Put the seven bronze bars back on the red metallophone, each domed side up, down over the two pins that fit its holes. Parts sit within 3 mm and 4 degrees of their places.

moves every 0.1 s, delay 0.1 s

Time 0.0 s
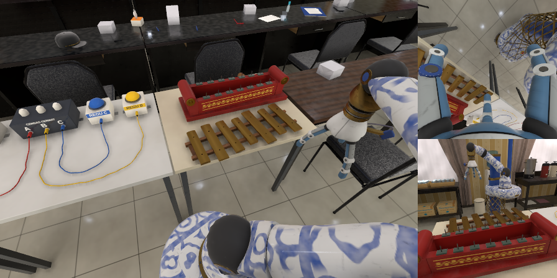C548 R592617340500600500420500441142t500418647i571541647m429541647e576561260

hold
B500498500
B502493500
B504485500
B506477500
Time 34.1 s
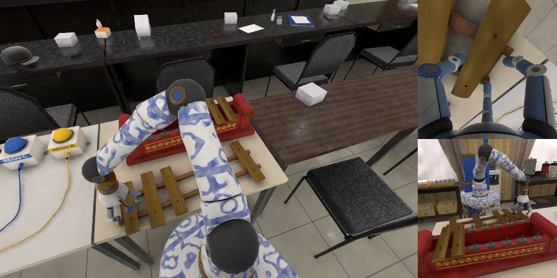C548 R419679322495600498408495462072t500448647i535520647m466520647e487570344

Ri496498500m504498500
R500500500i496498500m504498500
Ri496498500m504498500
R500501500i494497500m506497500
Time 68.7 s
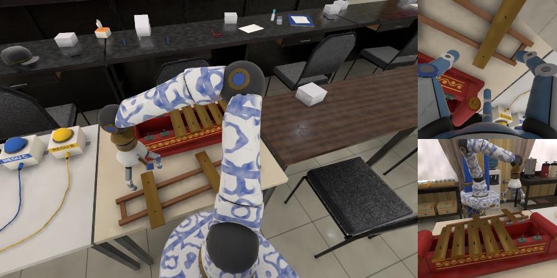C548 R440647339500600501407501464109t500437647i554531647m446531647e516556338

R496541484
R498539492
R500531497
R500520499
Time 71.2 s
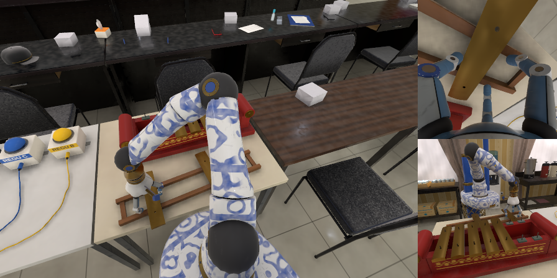C548 R438678331495600498408495461083t500443647i540522646m460523646e506568347

Ri496498500m504498500
Ri496498500m504498500
Ri496498500m504497500
Ri496498500m504497500
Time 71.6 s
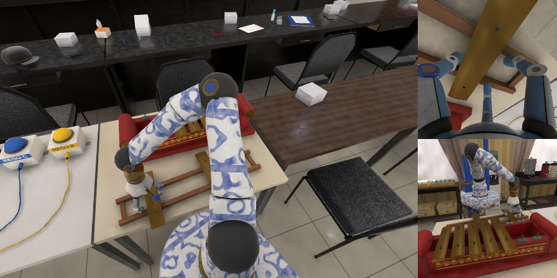C548 R438679331495600498408495461077t500443647i535520647m464521647e506568347

Ri496498500m504497500
R500500500i496498500m504498500
Ri496498500m504498500
Ri496497500m504498500
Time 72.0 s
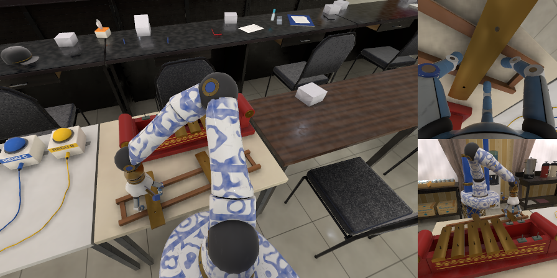C548 R438679331495600498408495461070t500443647i531518647m469518647e506568347

Ri496497500m504498500
R500501500i494496500m506497500
R500505500501500498500i491495500m510494500
R499508500502500495500t500511500i491495497m509495497
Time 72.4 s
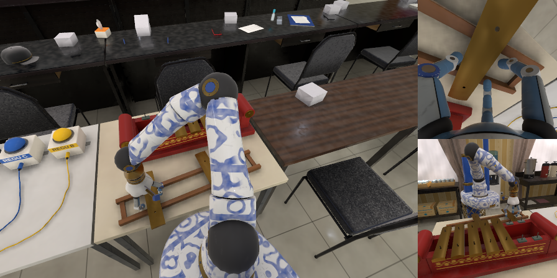C548 R438679331495600498408495461062t500443647i526515647m474515647e506568347

R499507500t500503500i499500500m501499500
R500504500t500500499i498499501m502499501
Rt500513499i488493495m512493495
Rt500527496i473484483m527484483
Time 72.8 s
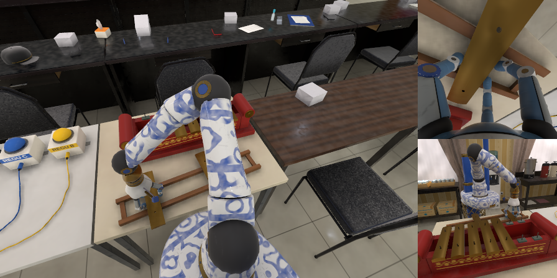C548 R438682331500600500408500461052t500445647i520512646m480512646e502569347

Rt500538491i466480472m534480472
R499500500t500538490i476482479m524482479
Rt500541488i481481483m519481483
Rt500540489m518480484
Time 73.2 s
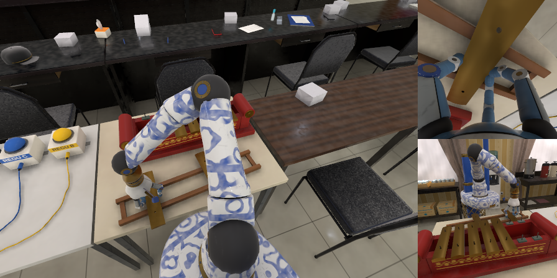C548 R438682331500600500408500461033t500447646i506508640m494508640e501570347

Rt500539490i477481479m523482479
R499498500
R499495500
R500491499
R500485499
R501476500i476480477m523480478
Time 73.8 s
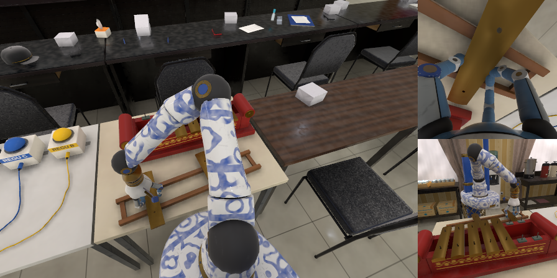C548 R438681331500600499408500461033t500448646i506509641m495509641e502569347

R500464500
R501454500
R500449501500501499500
R500449506
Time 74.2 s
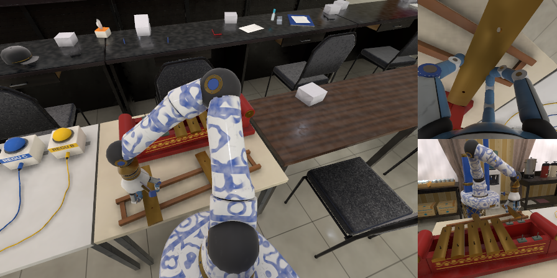C548 R438668331499600500408499461033t500448646i505509642m495509641e508562343

R500450513500502499500
R501456525
R501464537500502499500
R501476548500502499500
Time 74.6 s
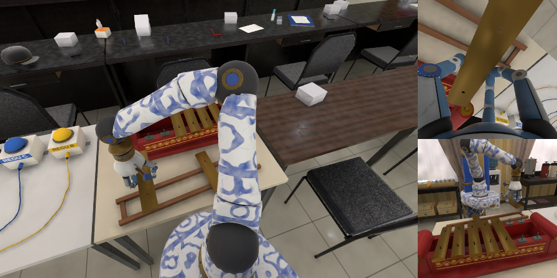C548 R438649337499600500407499464033t500449646i506509642m495509641e515556338

R501486553
R501493555501501500500
R501496556501501500500
R501498556
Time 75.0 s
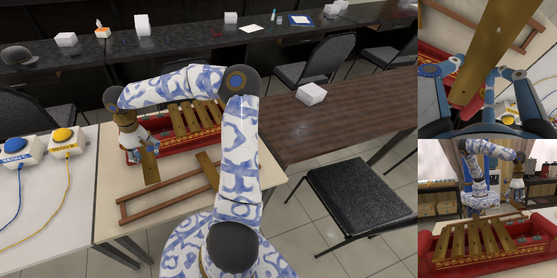C548 R439643358499600499406499466033t500449646i505509642m495509641e517561342

R501498556501501499500
R501497556
R501496556502502500500i476479476m523479477
R501496556
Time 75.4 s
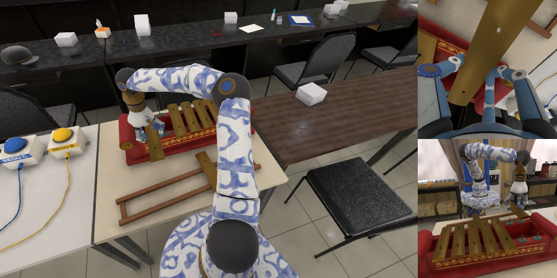C548 R439643382499600498406499467033t500449646i505509642m495509641e513570348

R501497553
R500499546
R500503537
R500507525
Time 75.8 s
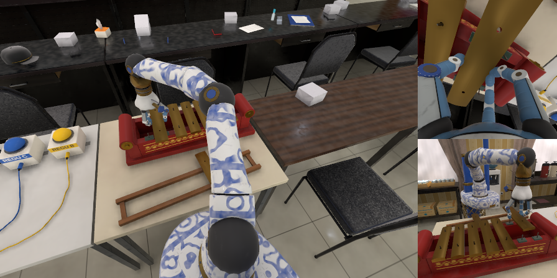C548 R440644403499600498405499468033t500448646i505509642m495509641e504580353

R500509516
R500505507
hold
R500496499
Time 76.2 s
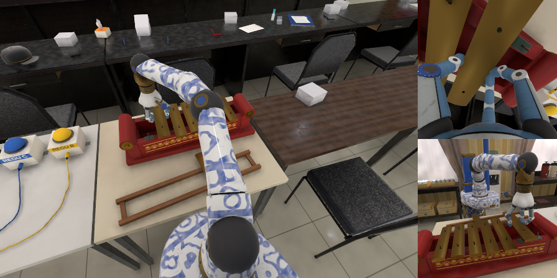C548 R440648411499600499405499468033t500448646i505509642m495509641e499586354

hold
R500497500
R502497501500501499500
R503498501499501498500
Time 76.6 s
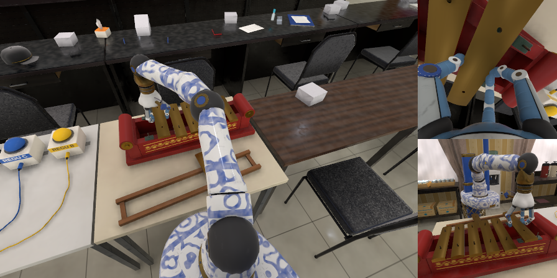C548 R440649411499600500405499468033t500448646i505509642m495509641e499586354

R502499501
R501500500
R501501499
R501503499
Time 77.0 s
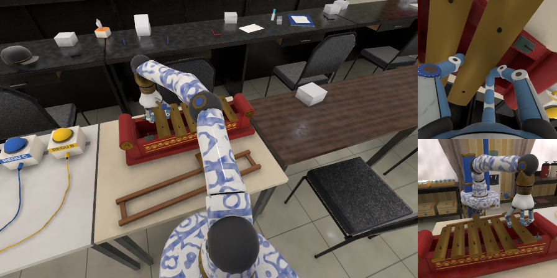C548 R441650412501600498405500469033t500448646i505509642m495509641e498587355

R501505499
R500507499i476479475m523479476
R500507500
R500507500
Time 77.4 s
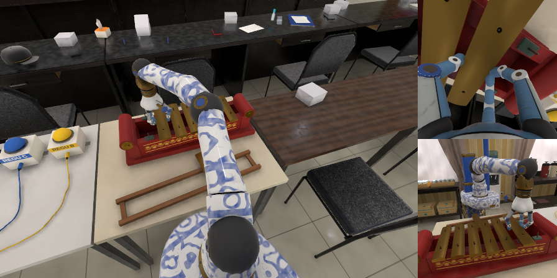C548 R441654412501600498405500469033t500448646i505509642m495509641e499588355

R500505499
R501503499
hold
hold
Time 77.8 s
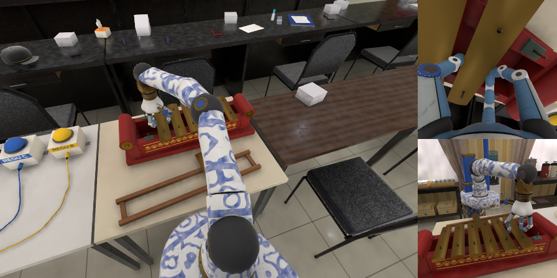C548 R441657412501600499405500469033t500449646i505509642m495509641e499590356

R500501499500500501500t500529494i480484482m519485483
Rt500510499i493494495m507494495
Rt500499500i500500501m500500501
R500500499499500500500t500499500i501500500m499500500
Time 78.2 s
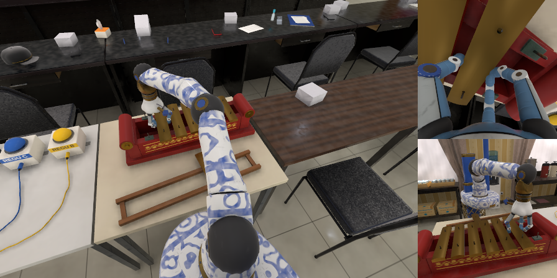C548 R440657412500600499405500469034t500448646i505510642m494510642e499590356

Rt500499500i502500500m499500500
Rt500499500i502500499m499500499
Rt500496500i508503501m493503501
Rt500495500i519507503m481507503
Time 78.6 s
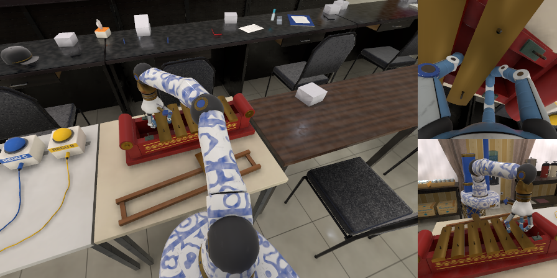C548 R441657412500600498405500469039t500445646i508511642m492511642e499590356

Rt500497500i526509503m473510503
Rt500499500i522508503m478508503
R501493500
R501484500t500494500i511505501m489505501
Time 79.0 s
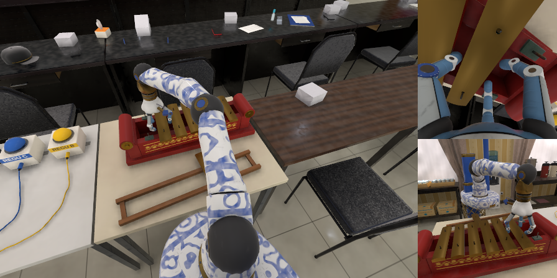C548 R441657412500600498405500469071t500442646i531519646m469519646e499590356

R501477500t500486500i512507500m488506500
R501474498t500488500i507504500m493504500
R506475494t500490500i508505500m492505500
R514480488500499500500t500491500i510506500m490506500
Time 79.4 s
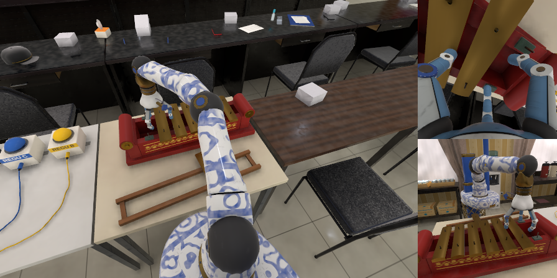C548 R441649412500600498405499469097t500431647i544525646m457525646e499587355

R523487479500498500500t500492500i510506500m490506500
R530493472500498499500t500497500
R535497466500498499500t500502500
R539499463499498500500t500505500e549473482
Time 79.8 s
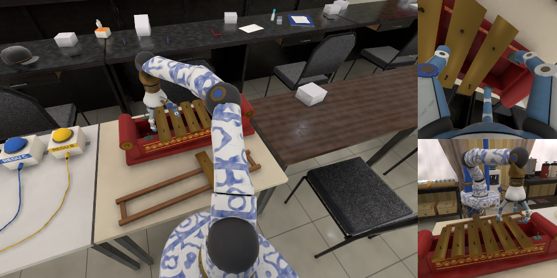C548 R449643404500600499406500467119t500422647i554531647m447531647e512577352

R541500461499498500500t500505500i501500500m499500500
R541501461499498500500t500505500
R540501461499498500500t500504500
R541501461498498500500t500504500
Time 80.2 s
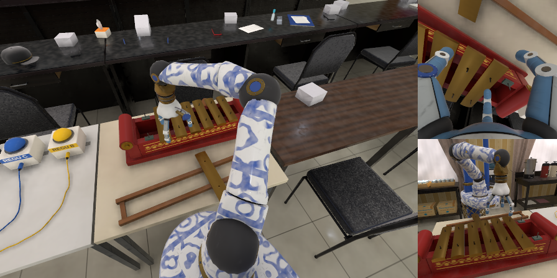C548 R465643388500600501407500464116t500428647i555532647m445532647e532566343

R541501461498498499500t500504500
R541503462499498499500t500504500
R539509463499497500500t500504500
R537516465499497500500t500503500
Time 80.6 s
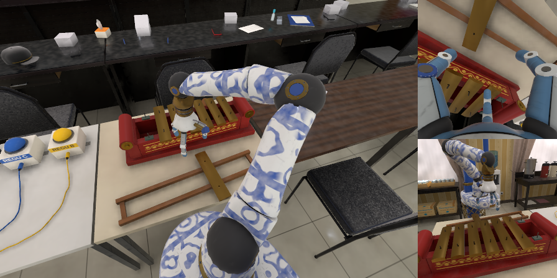C548 R482643372500600501408500462113t500433647i555532647m445532647e549559329

R531525471499497500500
R524534477499497499500
R516541485e512513504
R510543491499499500500
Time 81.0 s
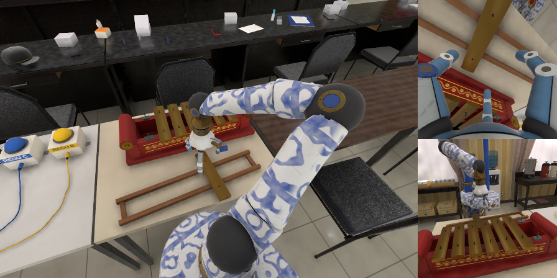C548 R495653360500600501409500457111t500436647i555532647m445532647e559559320

R504537496
R501527498
R500514500
R500505500
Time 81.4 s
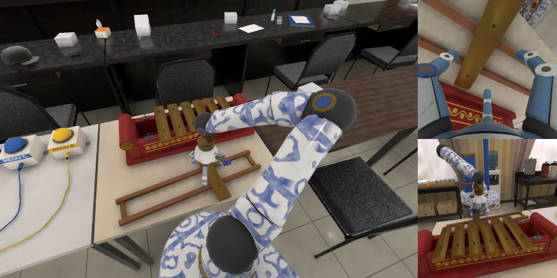C548 R498669357500600499410500457111t500436647i555532647m445532647e561565325

hold
hold
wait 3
R500500501
hold
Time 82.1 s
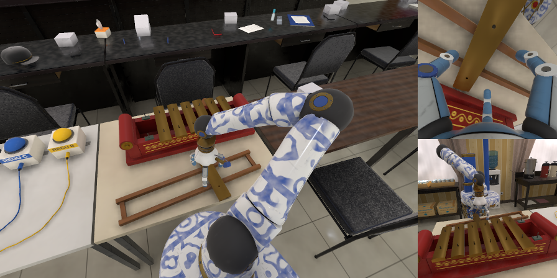C548 R498670357500600500410500457111t500436647i555532647m445532647e560565326

hold
hold
R500507501499500502500
R500515501498499505500
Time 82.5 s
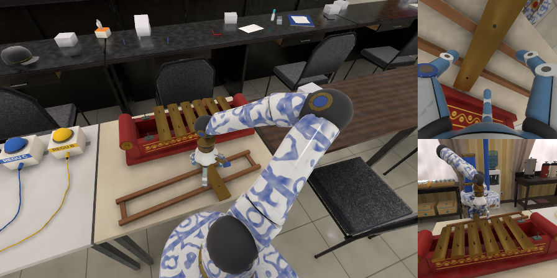C548 R498670358500600500410500457111t500436647i555532647m445532647e560565326

R501519501
R501518500t500502500i498499500m502499500
R500512500t500504500i496498500m504498500
Rt500504500
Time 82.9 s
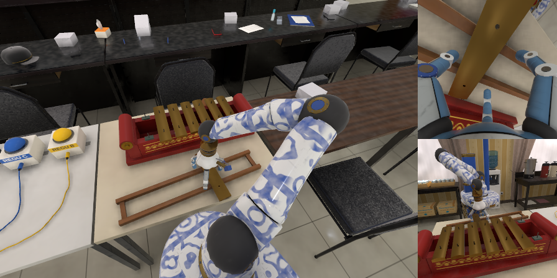C548 R498678358495600498410495456109t500437647i554531647m446531647e563571329

Rt500504500i496498500m504497500
Ri496497500m504497500
Rt500502500i496497500m504497500
R500500500t500502500i496497500m505498500
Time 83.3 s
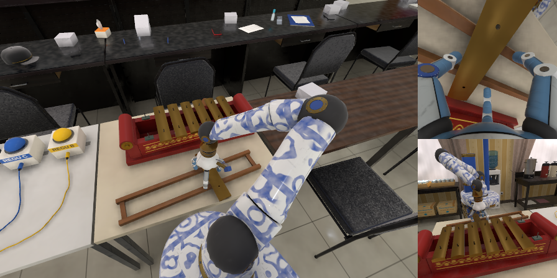C548 R498678358495600498410495456099t500442647i549528647m451528647e562571329

Rt500503500i495498500m505498500
Rt500504500i495498500m505498500
Rt500504500i495498500m504497500
Rt500499500i496497500m504497500
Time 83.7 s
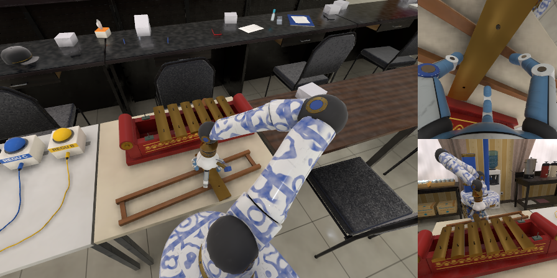C548 R498678358496600498410495456089t500444647i544526647m456525647e562571329

Ri496497500m504497500
Ri496497500m504498500
Ri496498500m504498500
Ri496498500m504498500
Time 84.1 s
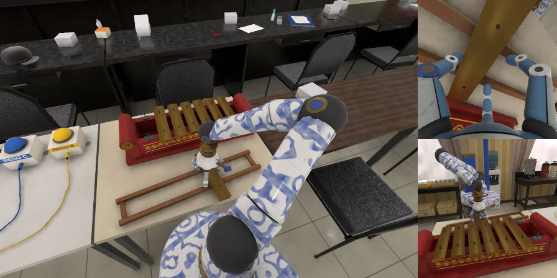C548 R498678358496600498410495456083t500443647i539522647m461522647e562571329

Ri496498500m504498500
Ri496498500m504498500
Ri496498500m504498500
Ri496497500m504497500
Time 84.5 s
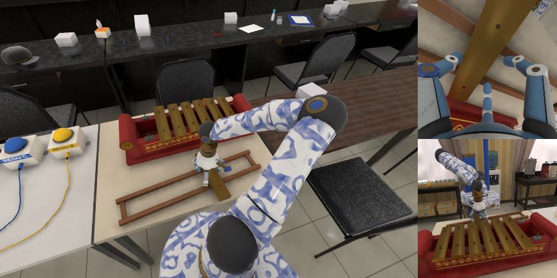C548 R498678358496600498410495456076t500443647i535520647m465520647e562571329

Ri496497500m504497500
Ri496497500m504497500
Ri495498500m505498500
Ri495498500m505498500
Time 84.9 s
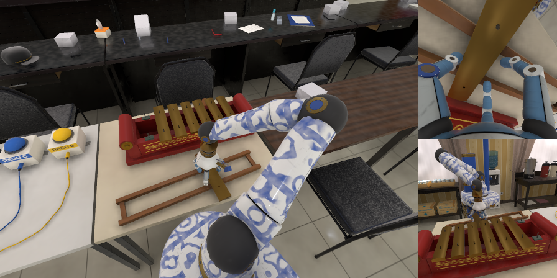C548 R498678358496600498410495456069t500443647i530517647m470517647e562571329

Ri495498500m504498500
R500501500i494496500m506496500
R499505500501500498500i491495500m509495500
R499509500502500496500t500511499i491494496m510494496
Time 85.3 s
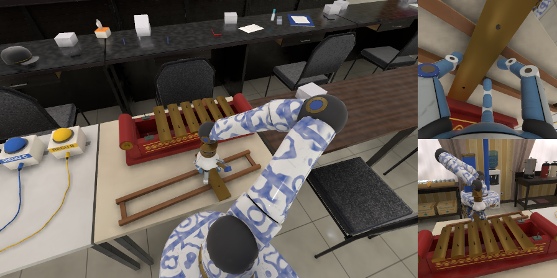C548 R498679358496600498410495456059t500443647i524514647m476514647e562571329

R499508500502500496500t500525497i479488488m521488488
R500504500t500537492i470483477m530483477
Rt500539491i473482479m527482479
R499501499t500540490i478482482m522482482
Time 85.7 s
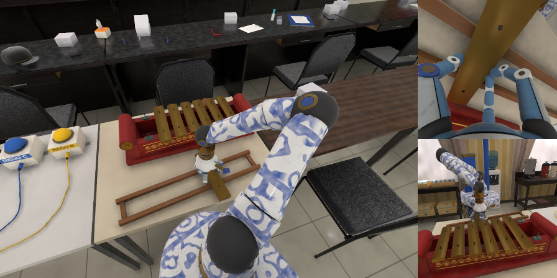C548 R498681358500600500410501456035t500447646i506510639m494510639e559571332

Rm520482483
hold
Rm520482482
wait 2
R499499499
R499496499
R499492499
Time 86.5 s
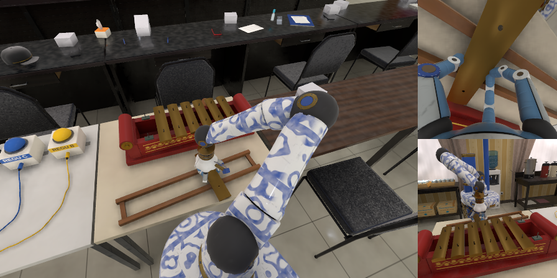C548 R498681358501600500410501456035t500448646i506510640m494510640e559571332

R499486499
R500477500
R500469500
R500456500
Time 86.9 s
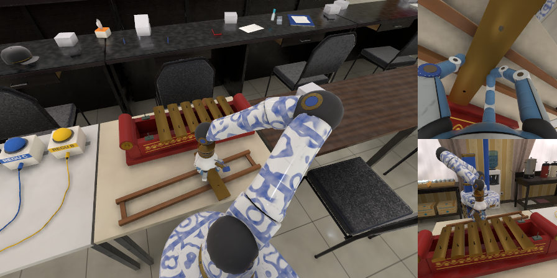C548 R498677357500600500410500456035t500449646i506512641m495512641e560568329

R499449500500501500500
R495448503500502499500
R490451507500503499500
R480456513500504500500
